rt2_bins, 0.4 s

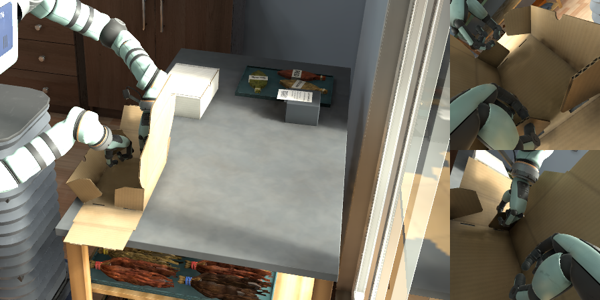R 429 -33 90, -4 16 -99, 69 72 9, 1, tips 15 29 92, 15 49 92, 5 37 59. L 450 127 44, -2 17 -99, -18 97 17, 0, tips 16 -29 91, 17 -41 91, 6 -38 51. Base. Camera 942 -1353 982, -15 84 -51, 98 20 4

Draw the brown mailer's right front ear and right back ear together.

0 122 120 143 150 137 111 137 127 117 130 127 139 130 128 128 130 127 130 124 128 129 129 255 129 122 123 130 132 124 128 128 128 128 128 128
